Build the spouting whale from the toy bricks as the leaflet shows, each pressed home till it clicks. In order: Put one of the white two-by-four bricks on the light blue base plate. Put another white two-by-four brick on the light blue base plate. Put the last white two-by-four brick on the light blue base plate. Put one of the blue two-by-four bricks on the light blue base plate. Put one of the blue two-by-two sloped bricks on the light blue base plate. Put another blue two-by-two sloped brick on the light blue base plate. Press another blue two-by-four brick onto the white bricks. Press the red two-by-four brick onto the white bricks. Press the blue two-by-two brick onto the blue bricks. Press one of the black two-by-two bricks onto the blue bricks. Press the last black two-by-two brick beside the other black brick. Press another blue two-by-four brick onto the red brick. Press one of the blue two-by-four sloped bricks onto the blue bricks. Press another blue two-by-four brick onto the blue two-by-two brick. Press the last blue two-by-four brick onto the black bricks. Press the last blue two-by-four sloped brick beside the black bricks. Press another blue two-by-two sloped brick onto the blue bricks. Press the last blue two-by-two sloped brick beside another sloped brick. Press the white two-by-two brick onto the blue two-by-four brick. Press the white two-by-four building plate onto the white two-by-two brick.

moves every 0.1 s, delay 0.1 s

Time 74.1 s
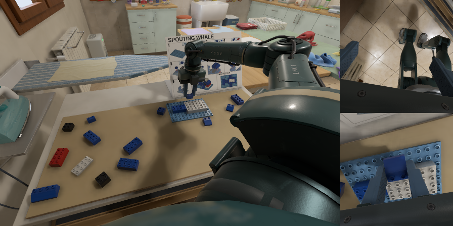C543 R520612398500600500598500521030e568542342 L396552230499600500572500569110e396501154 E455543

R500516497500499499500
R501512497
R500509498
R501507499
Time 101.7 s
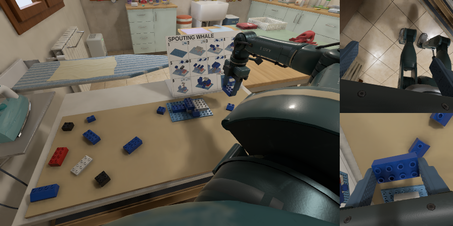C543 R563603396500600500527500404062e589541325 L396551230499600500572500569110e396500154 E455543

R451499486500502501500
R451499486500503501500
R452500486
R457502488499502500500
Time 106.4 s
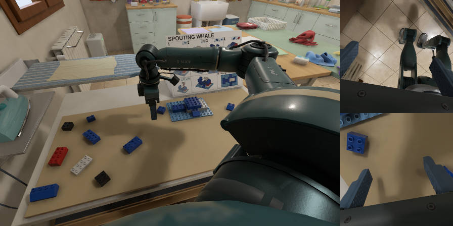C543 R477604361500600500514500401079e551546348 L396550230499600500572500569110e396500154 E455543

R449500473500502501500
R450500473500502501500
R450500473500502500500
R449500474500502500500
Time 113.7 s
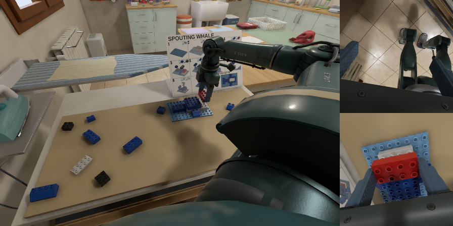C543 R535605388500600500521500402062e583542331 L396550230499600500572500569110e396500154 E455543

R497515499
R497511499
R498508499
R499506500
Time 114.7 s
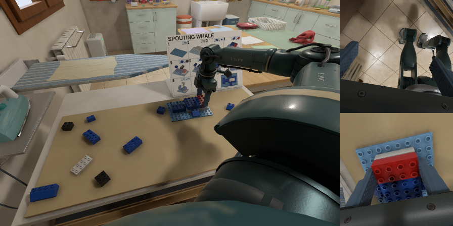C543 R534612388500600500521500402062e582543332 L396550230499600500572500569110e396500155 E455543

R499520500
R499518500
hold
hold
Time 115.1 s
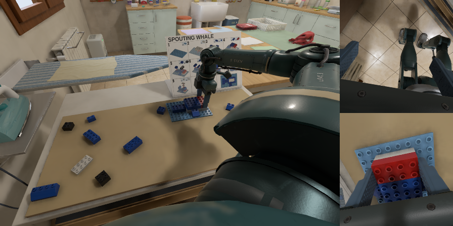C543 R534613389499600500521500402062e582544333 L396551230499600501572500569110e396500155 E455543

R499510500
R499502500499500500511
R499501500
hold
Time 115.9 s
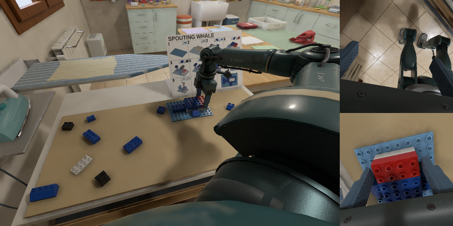C543 R533612388499600499521500402073e582543332 L396550230499600500572500569110e396500154 E455543

R487480498501506499500
R474482495500511500474
R462488493499514500500e484501513
R455494491499516500500e478500517
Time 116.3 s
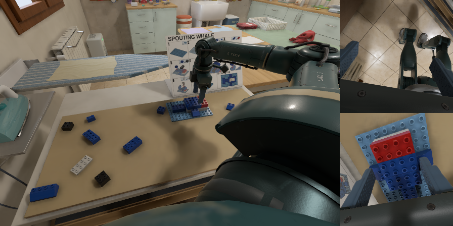C543 R526605387500600500510500401065e580543333 L396550230499600500572500569110e396500154 E455543

R452498491500517500500
R452499491500517500500
R452500491500517500500
R453501492500517500500
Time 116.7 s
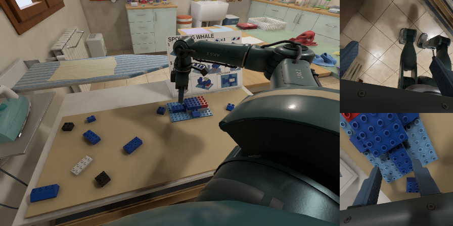C543 R506604383500600500486500401047e570545340 L396551230499600500572500569110e396500154 E455543

R457503493500515500500
R464505493500513500500
R475508495500510501500
R485510497500507501500
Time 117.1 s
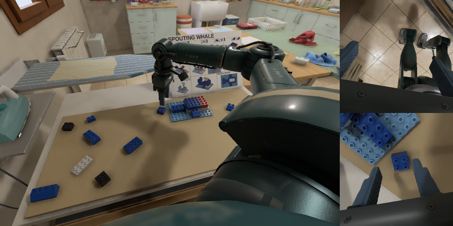C543 R489606380501600500466500406047e557547346 L396551230499600500572500569110e396500154 E455543

R493507499
R497503500500501500500
R500500500
hold
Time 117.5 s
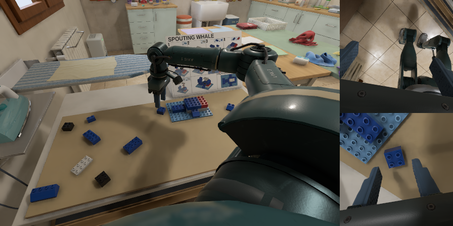C543 R486608380500600500461500408047e554548347 L396551230499600500572500569110e396500154 E455543

R501502500500500500497
R500511502501498500497
R499521504501496500500
R499524503500496500500
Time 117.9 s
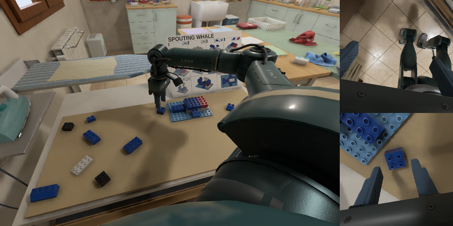C543 R486611380500600500463500407044e554548347 L396551230499600500572500569110e396500154 E455543

R500520501500498500495
R500515500500500500500
R500510500
hold
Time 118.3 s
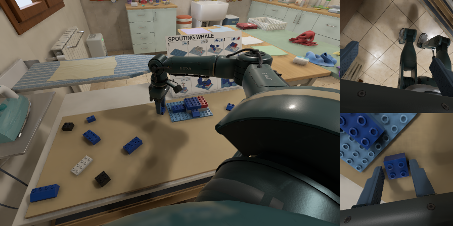C543 R486619381500600500465500406039e552551347 L396551230499600500572500569110e396500154 E455543

R500502500
hold
R500500500500500500480
hold
hold
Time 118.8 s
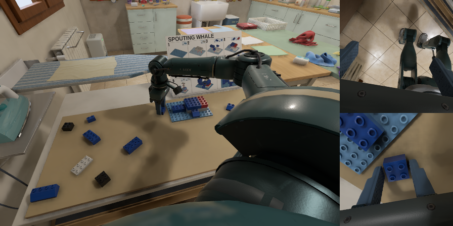C543 R486620381500600500465500406037e552552347 L396551230499600500572500569110e396500154 E455543

hold
R500495500
R500485500
R500473500
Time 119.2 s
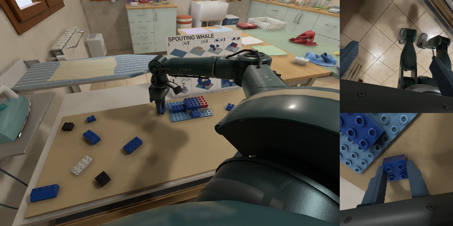C543 R486619381500600500465500406030e552551347 L396551230499600500572500569110e396500154 E455543

R500463499500499500500e503484501
R504465500500495500500e505485500
R510476500500488500500
R516488500499484500500
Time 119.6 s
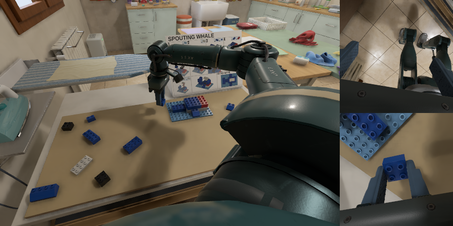C543 R487606381500600501468501405030e554546347 L396551230499600500572500569110e396500154 E455543

R520495501500482500500
R521498501500481500500
R521501501500481499500
R520503501500483499500
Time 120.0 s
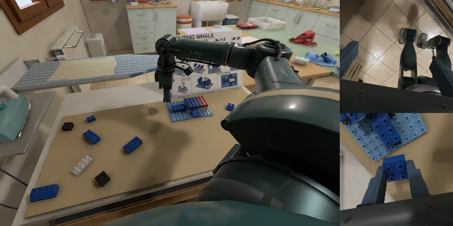C543 R494602381500600500493500400030e561545345 L396551230499600500572500569110e396500154 E455543

R517505501500485500500
R513506501500487500500
R507506500500490500500
R503505500500494500500
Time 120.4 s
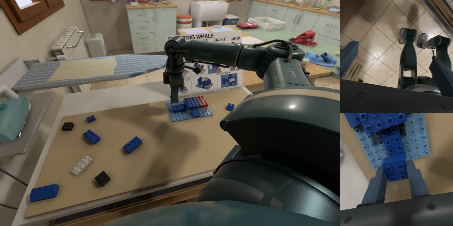C543 R502604381500600500515500401030e566545342 L396551230499600500572500569110e396500154 E455543

R501503500
hold
hold
hold
R500508500
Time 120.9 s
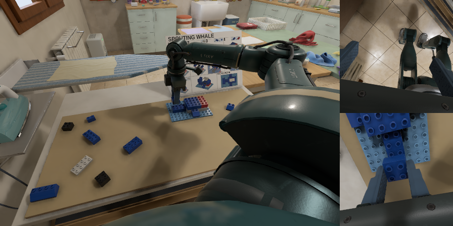C543 R502605381500600500521500402030e566545342 L396551230499600500572500569110e396500154 E455543

R500515499
R500516499
R500511500
R500508500
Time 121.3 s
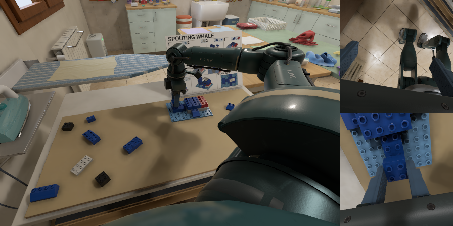C543 R502610381500600500521500402030e566546342 L396551230499600500572500569110e396500154 E455543

R500507500
R500509500
R500511500
R500512500
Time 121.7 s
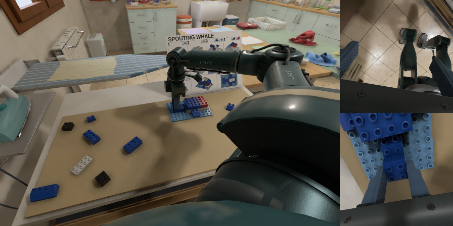C543 R502613381500600500521500402030e566547342 L396551230499600500572500569110e396500155 E455543

hold
hold
R500505500
R500501500499500500511
hold
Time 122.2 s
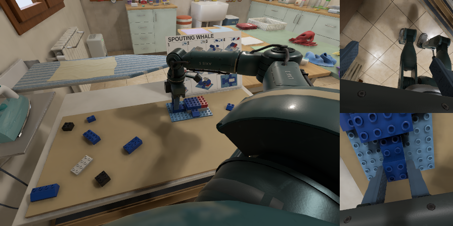C543 R502613381500600500521500402030e566547343 L396551230499600500572500569110e396500155 E455543

R500500500500500500500
hold
R500498500
R499490500
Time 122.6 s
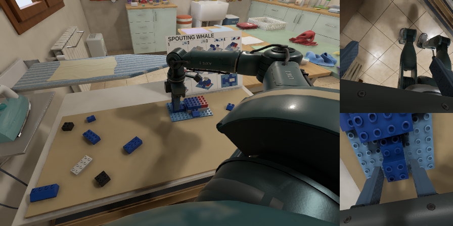C543 R502613381500600500521500402041e566547342 L396551230499600500572500569110e396500154 E455543

R497482500
R485479498500503500500
R470482497500506500506
R456489496500507500500
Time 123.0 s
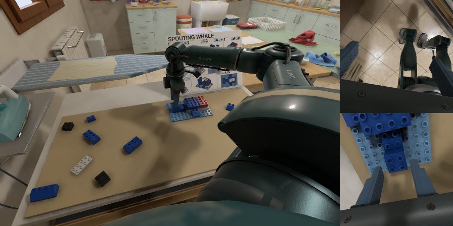C543 R500607381500600500519500402041e565546343 L396551230499600500572500569110e396500154 E455543

R450495495500508500500
R448499494500508500500e456500512
R448499495500508500500
R447499495501508500500
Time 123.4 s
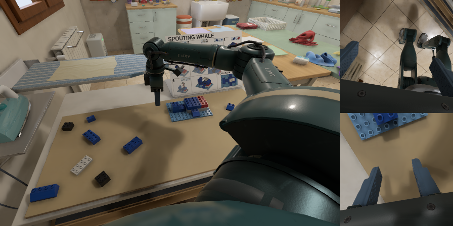C543 R480604379500600500508500400047e549547348 L396551230499600500572500569110e396500154 E455543

R447500494501508500500
R447500494500508500500
R449500495500508500500
R454502496501507501500
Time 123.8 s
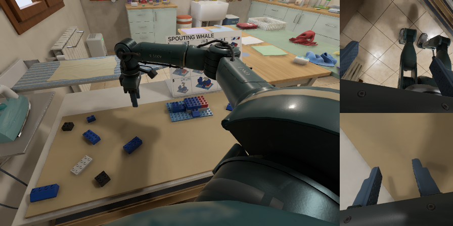C543 R458604377500600500496500400047e528547350 L396551230499600500572500569110e396500154 E455543

R461504496501506501500
R473508497500505500500
R483511498500504500500
R493509500
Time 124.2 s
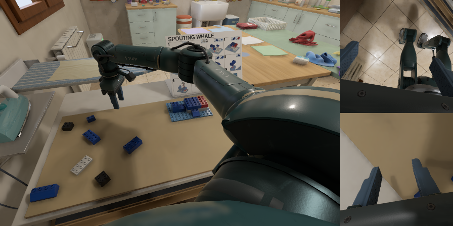C543 R442606376500600500487500401047e511548348 L396551230499600500572500569110e396500154 E455543

hold
hold
hold
B501501501
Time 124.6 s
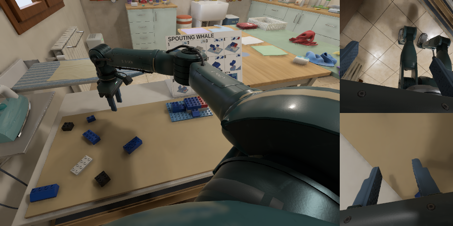C543 R440608376500600500485500401047e509549347 L396551230499600500572500569110e396500154 E455543

B504505508
B508513519
B514521532
B518528541
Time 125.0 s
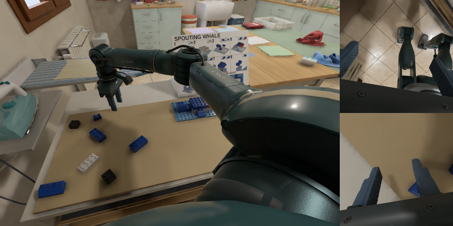C543 R440608375500600500485500401047e512549347 L396550230499600500572501569110e396500155 E455543

B519531545
B518529543
B515524536
B511516524
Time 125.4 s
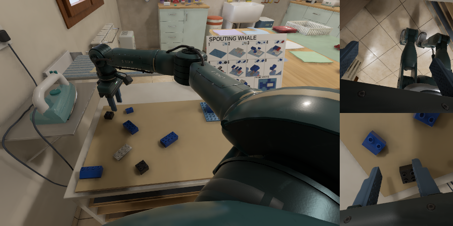C543 R440608376500600500485500401047e513549347 L396551230500600500572500569110e397500156 E455543

R501500501 B505507510
hold
hold
hold
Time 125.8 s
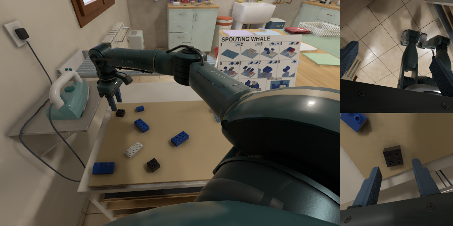C543 R440608376500600500485500401047e509549347 L396551230499600500572500569110e396500154 E455543

hold
hold
hold
R500512502500501500497
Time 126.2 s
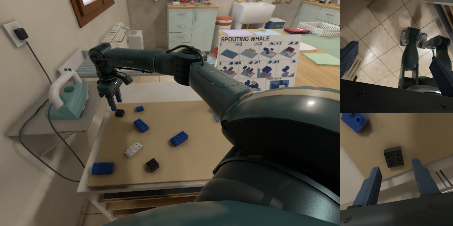C543 R440608376500600500485500401047e509549347 L396551230499600500572500569110e396500154 E455543

R500523504500501500497
R500526503
R500521502501500500495
R500515500
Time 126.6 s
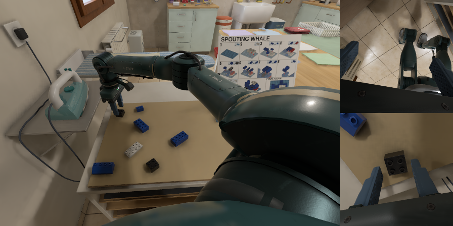C543 R440616376500600500484500401040e508552346 L396551230499600500572500569110e396500154 E455543

R500510500
hold
R500502500
hold
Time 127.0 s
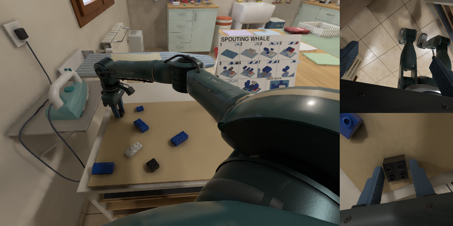C543 R440620377500600500484500401039e508554346 L396551230499600500572500569110e396500154 E455543

R500500500500500500480
hold
hold
hold
hold
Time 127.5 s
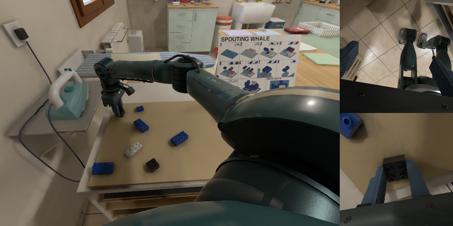C543 R440620377500600500484500401030e508554346 L396551230499600500572500569110e396500154 E455543

hold
R500495500
R500485500
R506474500499503500500
R516466501499509500500
R530467503500514500500
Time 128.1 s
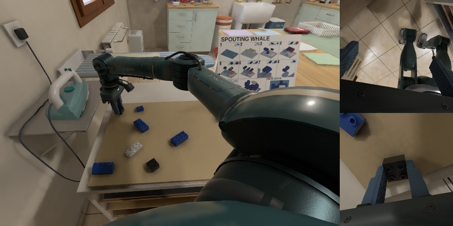C543 R441615377500600500483500402030e509552347 L396551230499600500572500569110e396500154 E455543

R543475505500517500500
R553484506499519500500
R556490506499519500500
R557494506499518500500
